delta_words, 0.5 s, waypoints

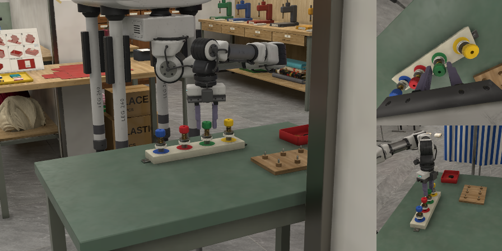R 45 416 1504, 1 100 0, 100 0 8, 36. Base. Camera 500, -1 27 96, 100 3 0

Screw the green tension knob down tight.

R right 0 ccw 58 B500500500
